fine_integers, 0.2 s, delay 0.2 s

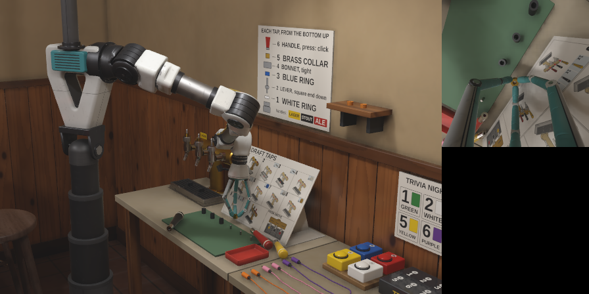R 392 -412 45, -8 4 -100, 86 -50 -9, 14, tips 0 -14 199, 10 6 199, -13 7 200. Base. Camera -1596 -1310 882, 87 42 -25, 43 -90 0
39175,-41220,4506,-26590,-15248,684,1428,0,-1415,19936,1033,594,19937,-1251,744,19966,0,0,0

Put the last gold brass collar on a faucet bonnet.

43792,-36682,12951,-24523,-18469,789,33,0,-955,19802,575,280,19729,-759,431,19793,-3,22,-1
